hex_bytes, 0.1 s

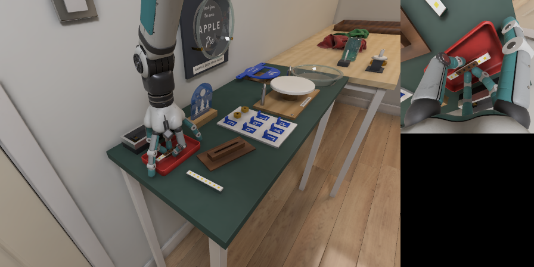R -106 378 465, 0 100 0, -76 0 65, 21, tips 0 -19 145, 90 -29 144, 10 15 145, -10 15 145, -91 -29 144. Camera 398, -3 57 82, 100 5 0

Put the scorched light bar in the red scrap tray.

7FE7EB77E7FD7E57ABDCD8008178088677D87BF80080080080080080079F7DA7CF
